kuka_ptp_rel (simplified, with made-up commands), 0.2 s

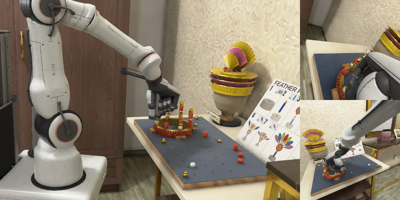R joints -42 -13 133 -150 -30 150, 360 349 77, 3 -2 -100, 48 88 0, 0, tips 25 50 154, 26 80 157, 9 63 92, -14 60 81, -31 59 74. Torso joints 367. Camera 378 -963 527, -4 96 -27, 100 6 6

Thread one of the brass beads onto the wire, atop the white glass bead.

PTP_REL {A1 0.03, A2 0.06, A3 0.10, A4 0.13, A5 0.17, A6 -0.25}
GRIP(0.7)
SET_thumb({thumb_x -0.9, thumb_y -3.5, thumb_z 0.7})
SET_index({index_x -0.1, index_y 3.9, index_z 1.1})
